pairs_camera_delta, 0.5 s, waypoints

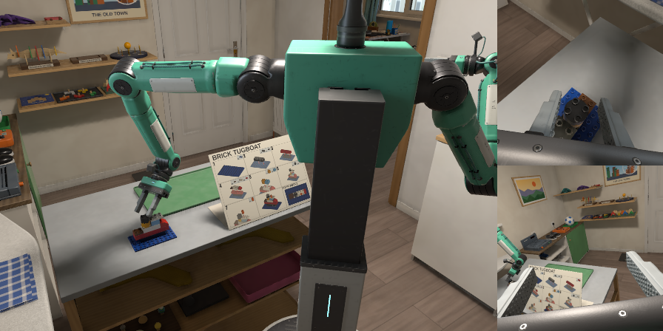R 618 -355 1336, -86 -16 48, 50 -38 77, 110. L -378 165 1380, -36 88 -30, -88 -21 43, 45. Base. Camera 1700, -1 -89 -46

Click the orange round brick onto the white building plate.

R: position x=+1 y=+0 z=+0 rotation rx=+0.1 ry=+0.0 rz=+0.1 | L: position x=+9 y=-58 z=+84 rotation rx=+1.3 ry=+5.9 rz=+2.1 | base forward=+0 left=+0 turn_left=+0.0
